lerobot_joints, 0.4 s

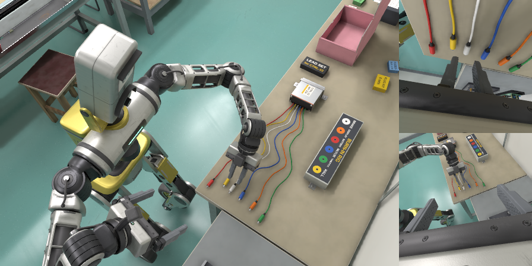R joints 83 60 -28 109 -57 89 -9, 363 -184 413, 25 78 -57, 95 -30 1, 110. L joints 54 50 -56 110 -87 77 135, 401 118 60, -5 -54 -84, 100 -10 0, 27. Torso joints 395. Base. Camera 612 -349 1163, -32 44 -84, 86 50 -7
{"right_j1.pos": 83.2, "right_j2.pos": 60.2, "right_j3.pos": -27.7, "right_j4.pos": 109.1, "right_j5.pos": -57.0, "right_j6.pos": 89.5, "right_j7.pos": -9.0, "right_grip.pos": 100, "left_j1.pos": 53.6, "left_j2.pos": 50.2, "left_j3.pos": -56.4, "left_j4.pos": 110.3, "left_j5.pos": -87.3, "left_j6.pos": 77.3, "left_j7.pos": 135.5, "left_grip.pos": 25, "t1.pos": 394.6, "forward.pos": 0.0, "left.pos": 0.0, "turn_left.pos": 0.0}

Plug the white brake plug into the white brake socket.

{"right_j1.pos": 83.2, "right_j2.pos": 60.2, "right_j3.pos": -27.7, "right_j4.pos": 109.1, "right_j5.pos": -57.0, "right_j6.pos": 89.5, "right_j7.pos": -9.0, "right_grip.pos": 100, "left_j1.pos": 50.2, "left_j2.pos": 47.9, "left_j3.pos": -58.9, "left_j4.pos": 108.6, "left_j5.pos": -91.7, "left_j6.pos": 73.5, "left_j7.pos": 134.4, "left_grip.pos": 25, "t1.pos": 394.6, "forward.pos": -0.1, "left.pos": 0.0, "turn_left.pos": 0.0}
